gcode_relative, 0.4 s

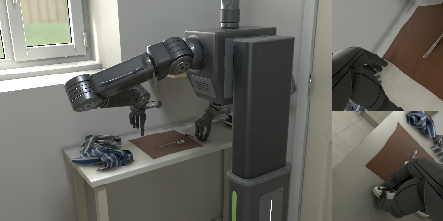R 360 -128 814, 0 0 -100, 7 100 0, 2, tips 13 31 104, 19 42 105, 5 49 104, -8 35 48, -18 34 44. L 371 191 922, 0 0 -100, -93 37 -1, 81, tips 13 10 103, 18 -89 104, 3 -90 105, -11 -90 102, -24 -88 86. Base. Camera -875 835 1420, 82 -50 -29, -53 -85 -3

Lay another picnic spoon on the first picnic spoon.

T1 G91 G1 X-0.2 Y-0.5 Z17.6 A-0.2 B0.5 C0.0 S0.0
T1 M100 (thumb) 1.0 1.7 -0.6
T1 M100 (ring) -1.0 0.9 -0.8
T1 M100 (little) -0.2 0.7 -1.1
